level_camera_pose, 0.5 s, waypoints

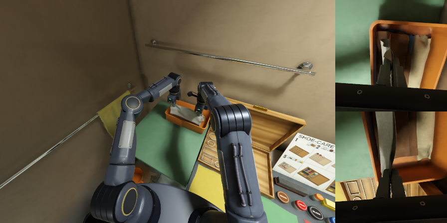R 216 562 532, 5 100 8, 50 -9 86, 3. L 49 563 629, 4 100 8, 50 -9 86, 3. Base. Head 15 45. Camera 735, 0 71 70, 100 0 0
R554641383505600508550491586003 L512641407504600508550491586003 B500500500 E500500

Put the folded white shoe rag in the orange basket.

R554647382505600509550490586000 L512647406505599509550490586000 E501500
